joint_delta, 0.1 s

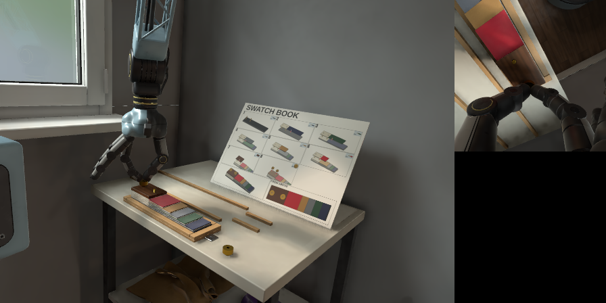R joints -2 48 29 106 -38 36 -83, 646 264 879, -1 1 -100, -74 67 1, 0, tips 0 -11 176, 30 116 164, 0 10 178, -30 115 164. Torso joints 568. Camera 70 -338 1158, 83 50 -24, 53 -84 9

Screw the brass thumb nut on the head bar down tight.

R448483431499579476724500t500522488i500492505m500464478r500492505
